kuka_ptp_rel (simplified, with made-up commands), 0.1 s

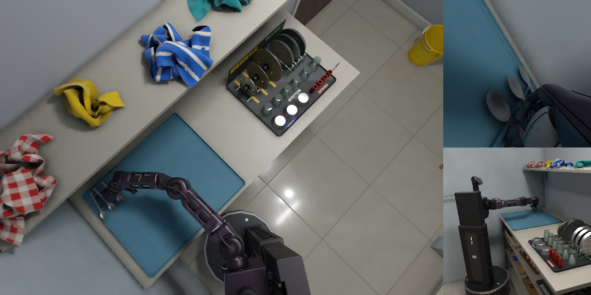R joints 87 62 -96 50 121 -52 -68, 581 -468 10, 16 -19 -97, 77 64 0, 1, tips 14 28 90, 16 48 91, 5 36 55, -8 34 49, -17 32 45. Torso joints 580. Base. Camera 82 -332 1290, -4 -21 -98, -98 18 0

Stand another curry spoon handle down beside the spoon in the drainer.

PTP_REL {A1 1.99, A2 0.55, A3 -0.86, A4 0.98, A5 -0.73, A6 -0.79, A7 1.46}
GRIP(0.0)
